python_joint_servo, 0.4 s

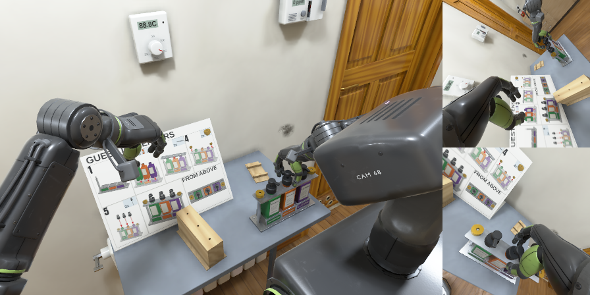R joints 116 55 -108 137 66 -76 83, 401 -171 1056, -1 0 -100, 100 3 -1, 43, tips 14 18 124, 24 76 125, 6 76 125, -10 41 62, -22 40 57. L joints 118 67 -78 109 113 -70 -29, 442 222 1268, 43 0 -90, -30 94 -14, 31, tips 15 -24 124, 24 -70 125, 6 -70 125, -10 -40 66, -21 -39 60. Torso joints 451. Base. Camera -63 295 1625, 73 -37 -58, -48 -87 -4
right.servo_j([2.018, 0.968, -1.882, 2.384, 1.153, -1.320, 1.456])
right.gripper.move(0.043)
right.move_thumb(0.014, 0.018, 0.124)
right.move_index(0.024, 0.076, 0.125)
right.move_middle(0.006, 0.076, 0.125)
right.move_ring(-0.010, 0.041, 0.062)
right.move_little(-0.022, 0.040, 0.057)
left.servo_j([2.056, 1.165, -1.362, 1.895, 1.968, -1.229, -0.511])
left.gripper.move(0.031)
left.move_thumb(0.015, -0.024, 0.124)
left.move_index(0.024, -0.070, 0.125)
left.move_middle(0.006, -0.070, 0.125)
left.move_ring(-0.010, -0.040, 0.066)
left.move_little(-0.021, -0.039, 0.060)
torso.move(0.451)
base.move(0.000, 0.000, 0.000)

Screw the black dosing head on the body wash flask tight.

right.servo_j([1.961, 1.156, -1.848, 2.246, 1.513, -0.932, 0.405])
right.move_thumb(0.014, 0.018, 0.125)
right.move_index(0.024, 0.076, 0.126)
right.move_middle(0.006, 0.075, 0.125)
right.move_ring(-0.010, 0.041, 0.064)
right.move_little(-0.022, 0.040, 0.058)
left.servo_j([2.056, 1.163, -1.363, 1.893, 1.967, -1.229, -0.512])
left.gripper.move(0.032)
left.move_index(0.023, -0.070, 0.125)
left.move_middle(0.006, -0.069, 0.125)
left.move_little(-0.021, -0.040, 0.059)
